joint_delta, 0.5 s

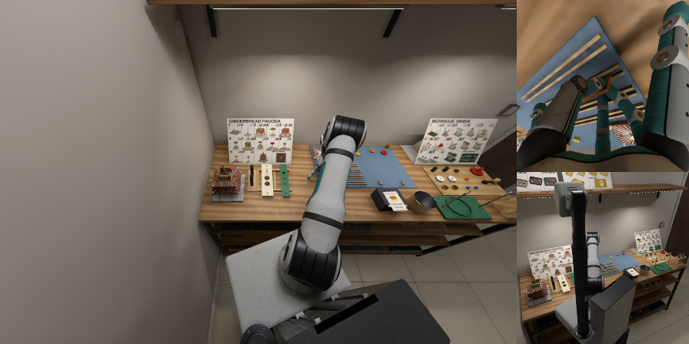R joints 42 61 77 -17 44 -9, 492 -462 911, -14 -15 -98, 93 -36 -8, 4, tips 0 -9 146, 103 -34 138, 6 8 146, -6 8 146, -103 -33 137. Torso joints 821. Base. Camera 14 158 1761, 58 -22 -79, -35 -94 0

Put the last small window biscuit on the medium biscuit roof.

R498454521518528519496t500518488i497501502m490486489r510486489l511503506 B500500500
